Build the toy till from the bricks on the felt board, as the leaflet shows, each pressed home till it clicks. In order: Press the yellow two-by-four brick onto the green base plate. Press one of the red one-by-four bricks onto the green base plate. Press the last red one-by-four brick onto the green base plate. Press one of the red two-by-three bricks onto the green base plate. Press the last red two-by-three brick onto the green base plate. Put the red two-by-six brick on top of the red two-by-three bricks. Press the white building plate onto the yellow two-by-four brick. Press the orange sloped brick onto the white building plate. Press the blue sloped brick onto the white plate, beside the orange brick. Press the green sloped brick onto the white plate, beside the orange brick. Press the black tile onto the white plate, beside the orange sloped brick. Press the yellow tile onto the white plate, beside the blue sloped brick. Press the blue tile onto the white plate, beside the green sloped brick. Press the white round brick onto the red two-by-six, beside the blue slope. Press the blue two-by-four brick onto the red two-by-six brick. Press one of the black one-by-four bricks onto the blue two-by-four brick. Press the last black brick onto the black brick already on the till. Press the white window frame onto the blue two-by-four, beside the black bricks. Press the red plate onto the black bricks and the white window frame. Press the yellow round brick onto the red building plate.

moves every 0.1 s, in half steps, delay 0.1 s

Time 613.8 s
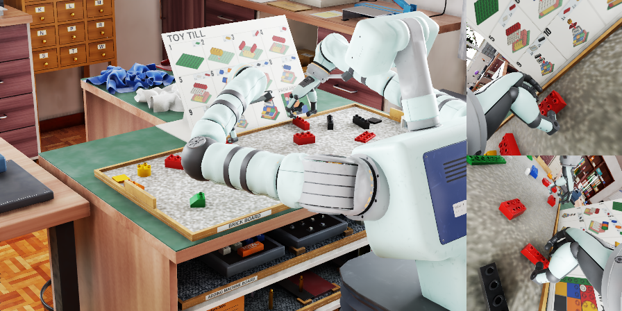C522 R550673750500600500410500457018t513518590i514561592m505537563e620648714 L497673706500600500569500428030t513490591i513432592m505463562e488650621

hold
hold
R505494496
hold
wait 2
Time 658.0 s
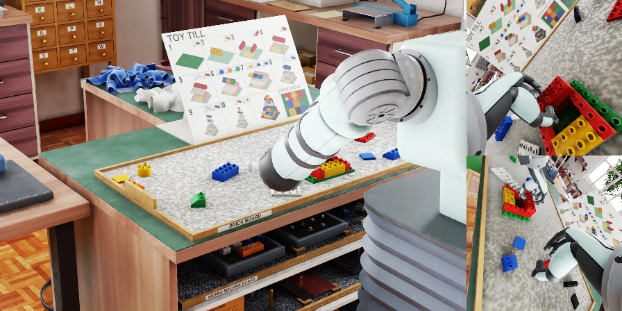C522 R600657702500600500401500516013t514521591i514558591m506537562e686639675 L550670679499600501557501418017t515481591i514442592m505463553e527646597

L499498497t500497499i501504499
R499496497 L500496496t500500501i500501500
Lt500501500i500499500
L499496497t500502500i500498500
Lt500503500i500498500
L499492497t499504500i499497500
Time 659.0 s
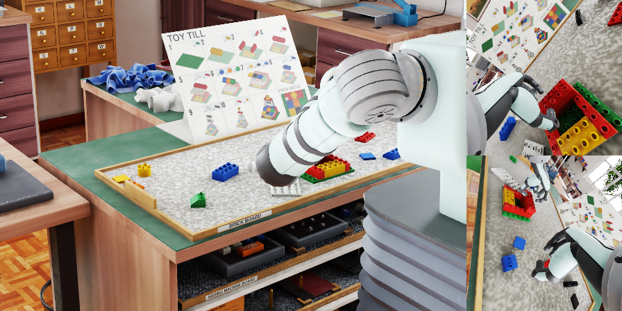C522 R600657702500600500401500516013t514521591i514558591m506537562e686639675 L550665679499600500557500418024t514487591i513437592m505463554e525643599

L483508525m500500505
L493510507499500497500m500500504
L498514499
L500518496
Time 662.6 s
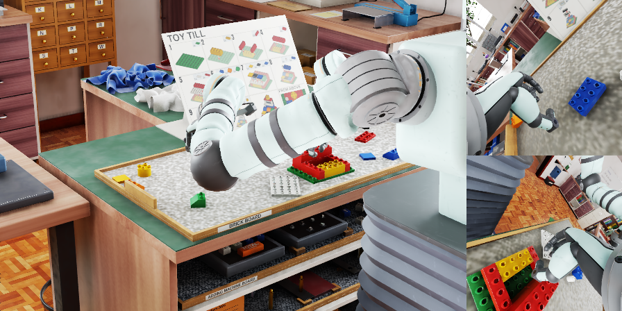C522 R547667661501600500459501409013t514521591i514558591m506537562e624637676 L479667656502600498569497428024t513486591i513435592m505464562e494631566

R430514443499448502500e394466451 L398506456503492502500
R440516449502454501500 L401508455501494503500
R458524462502466501500 L412508460501494503500
R474532474501478503500 L423506465501494503500
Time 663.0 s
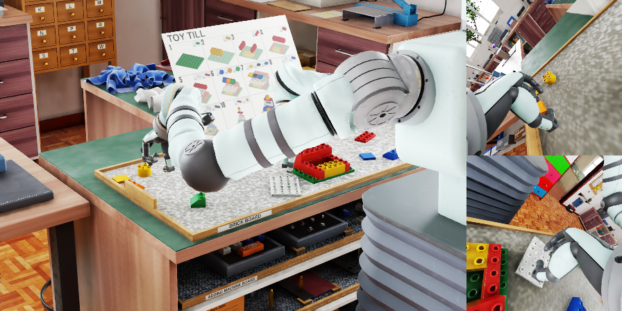C522 R533672650501600500493500400013t514521591i514558591m506537562e604630665 L457669647501600499573499432024t513486591i513435592m505464562e491628559

R488524488501490503500e472482481 L443508474501496503500
R499508497502498501500e489484498 L463506484501496503500
R504500500e496494500 L482502491
Re496498500
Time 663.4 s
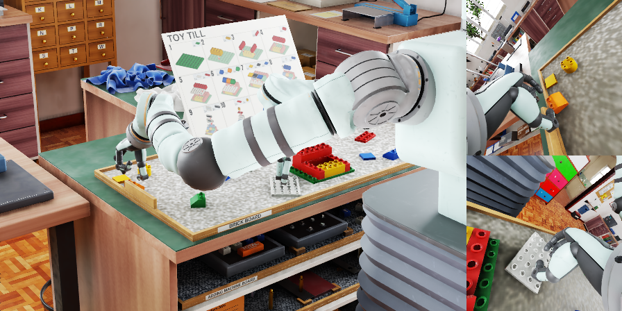C522 R531675648500600500498500400013t514521591i514558591m506537562e600627663 L447671643500600500575500433024t513486591i513435592m505464562e491627557

hold
hold
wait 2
R506496501 L506496501
R508496502
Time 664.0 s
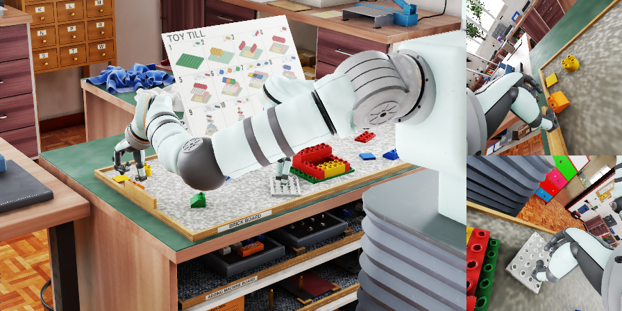C522 R531675648500600500498500400013t514521591i514558591m506537562e600627663 L447671643500600500575500434024t513486591i513435592m505464562e491627557

L506494501
hold
L503496499
hold
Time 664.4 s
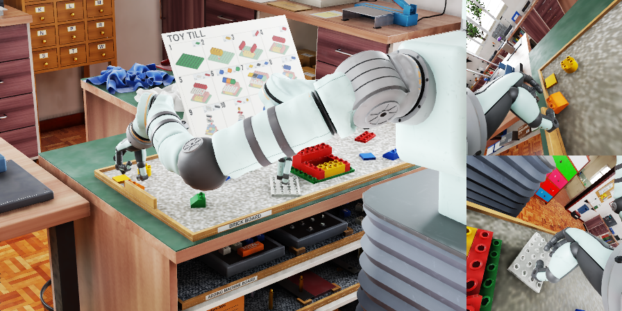C522 R532675649500600500498500400013t514521591i514558591m506537562e601628664 L448671643500600500575500434024t513486591i513435592m505464562e491627558

R504502498500498500500
R505510496
R507512497
R506508499
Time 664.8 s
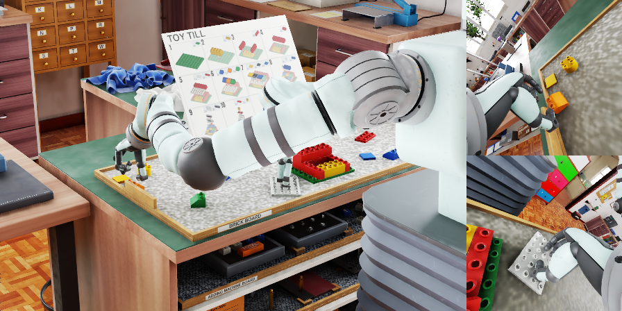C522 R532678648500600500499500400013t514521591i514557591m506537562e601629663 L448671643500600500575500434024t513486591i513435592m505464562e491627558

hold
R503500499i500500501
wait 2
Rt500503500i500497500
Rt500505500i500495500
hold
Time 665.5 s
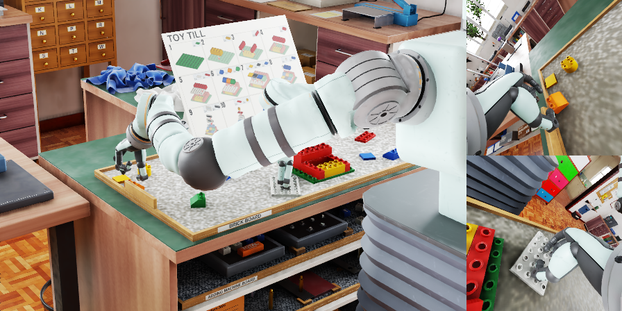C522 R532678648500600500499500400012t514522590i514556591m506537562e601629663 L448671643500600500575500434024t513486591i513435592m505464562e491627558

Rt500500501i501495500
Rt500499500i500499500
Rt500501499i501498499m500500499
Rt500503499i501497498m500500497
Rt500504499i501496498
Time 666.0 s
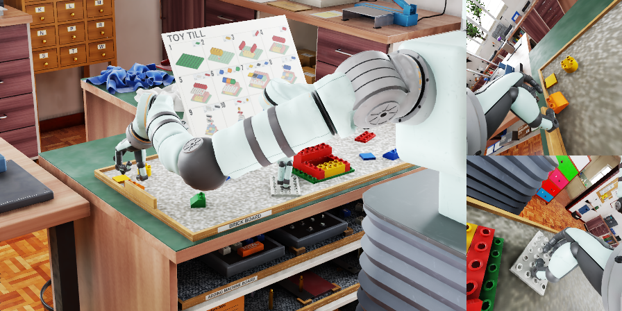C522 R532678648500600500499500400008t515524590i515552592m506537562e601629663 L448671643500600500575500434024t513486591i513435592m505464562e491627558

Rm500500497
Rm500500497
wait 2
Rm500500497
R503492499
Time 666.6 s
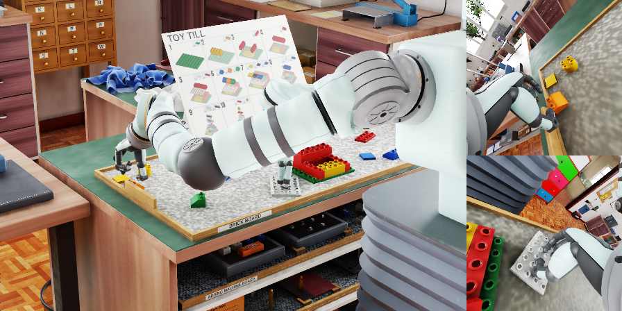C522 R532678648500600500499500400007t515524590i515552591m506537557e601629663 L448671643500600500575500434024t513486591i513435592m505464562e491627558

R503484499
R504472500i500497499e499488513
R508456502499502502500t500502499m500500501
R515436509499512502500
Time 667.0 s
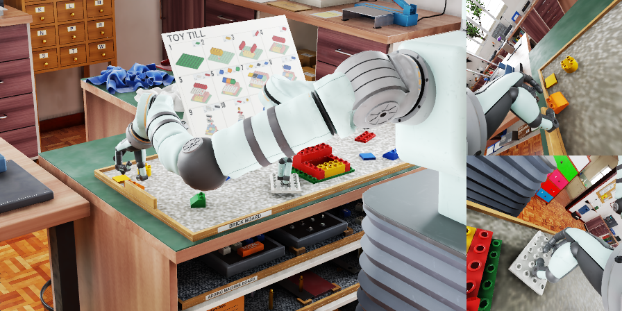C522 R532675648500600501499501400007t515524590i515551591m506537554e601628664 L448671643500600500575500434024t513486591i513435592m505464562e491627558

R528432519498526499500m500500502
R541456530498540499500
R548484536500548500500
R551496539498552499500t500503499i501496499
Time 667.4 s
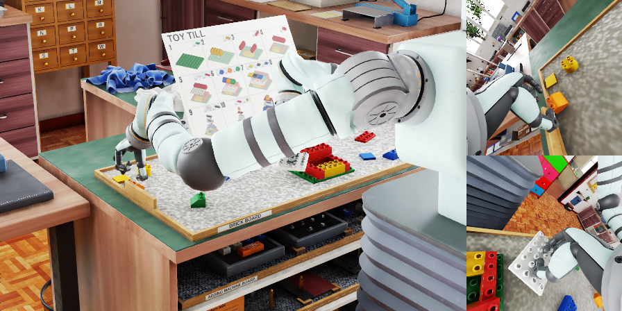C522 R537664653500600500480500402007t515525590i515551591m506537556e611628674 L448671643500600500575500434024t513486591i513435592m505464562e491627558

R552498541498552499500t500504499m500500499
R552498541500552500500
R551498539500550500500t500504498m500500498
R546498535498546499500i500496498
